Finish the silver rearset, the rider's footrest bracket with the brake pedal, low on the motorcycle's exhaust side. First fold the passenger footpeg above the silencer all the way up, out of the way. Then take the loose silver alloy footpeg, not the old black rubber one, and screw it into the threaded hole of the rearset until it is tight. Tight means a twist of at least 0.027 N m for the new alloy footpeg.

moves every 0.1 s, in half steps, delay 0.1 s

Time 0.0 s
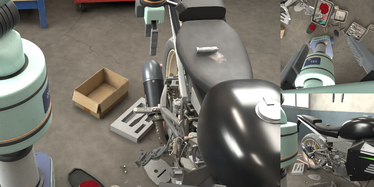C542 R514675499500600500513500401080e427584519

hold
R499512506500500498500
R498530517499500496494
R495558532498498492500
R494582546497498488495
R493604557496498484500
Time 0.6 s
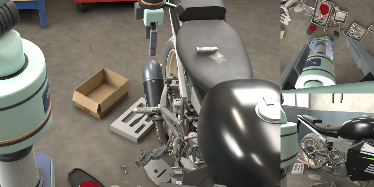C542 R514680501502600499514499401070e427584520

R493618565497498480495
R492626570497496480500
R490630572497496478496
R491632574497496478500
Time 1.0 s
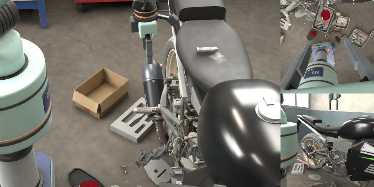C542 R513700512513599498515496401060e430584521

R491632574497496478495
R491632576497498480500
R491632576497498480495
R491628574497498480500
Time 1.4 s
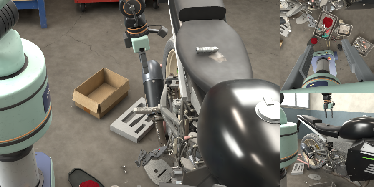C542 R512718521522598496516493402051e439588525

R490622570497496480500
R491618568497496480495
R491618568495496481500
R492622570495496481496
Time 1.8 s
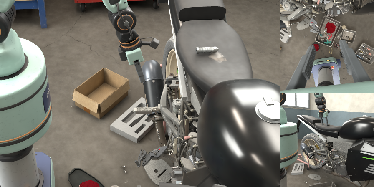C542 R510736532531595495516490402045e452596541

R492624570495496479500
R492628570495498479495
R492628570495498479500
R490630572495496479495
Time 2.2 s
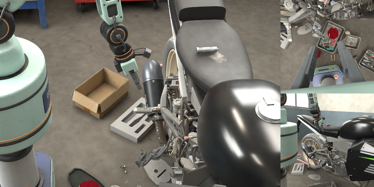C542 R509755543541591494517486402036e464612565

R490630572495496479500e536658654
R490630572495496479496
R491630574495496479500
R491630574495496479495
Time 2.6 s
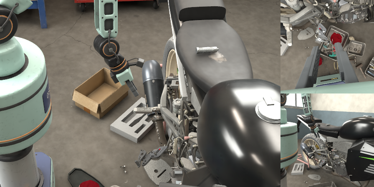C542 R508777555552585493517482403027e469636587

R489630575497496478500
R488630573497498478495
R488630573497498480500
R488630573497498480496
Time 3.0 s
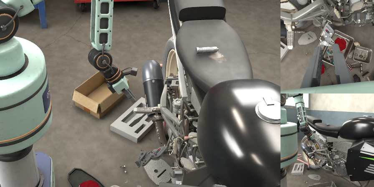C542 R507794565560580492516478404017e465661604

R489630575495496481500
R487630575495496481496e422660570
R487630575495496479500
R488630573497496478500
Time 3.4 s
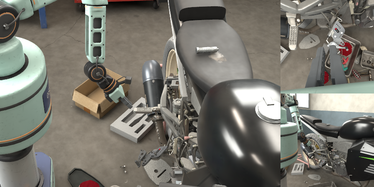C542 R506814576567573491515475404007e455685615

R488630573497496478500
R494628571497496480493
R510624568498498484500
R530614557499498486500
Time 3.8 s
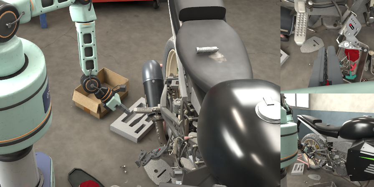C542 R505833587575565491514471405000e443707618

R549594542
R560572527
R559550517
R550534511
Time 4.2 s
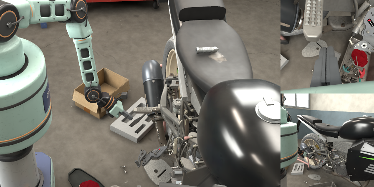C542 R513849594579561491513470405000e442721612

R526512506
R504492507
R488472509
R482460510
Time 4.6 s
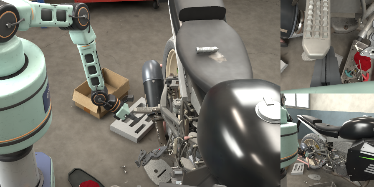C542 R515850594579561492513470405000e443722611

R480448513
R483442514
R488434519
R499428523e487432534
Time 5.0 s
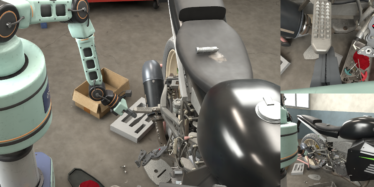C542 R512842596578562492513470405000e442714616

R508426525e494434528
R516428525
R524432525
R530438524
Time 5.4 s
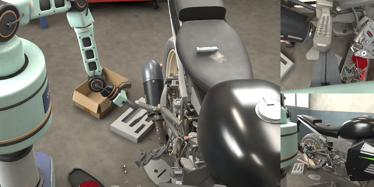C542 R513833599578561492513470405000e442704619

R536446522
R540454519
R541462517
R536470512
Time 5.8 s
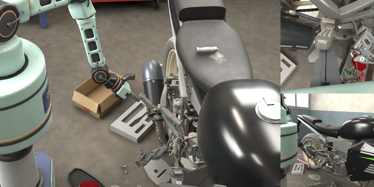C542 R518825603578561492513470405000e443698620

R527480508
hold
hold
hold
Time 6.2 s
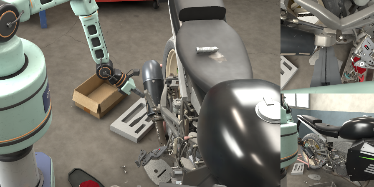C542 R521822604578561492513470405000e444696620

hold
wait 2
R504498501
R509496502
R513494503
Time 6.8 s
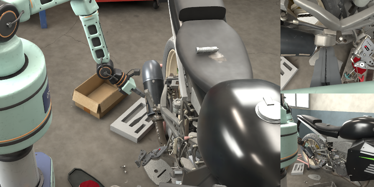C542 R522822604579561492513470405000e445696620

R514492505
R513492503
R513492503
R515494503
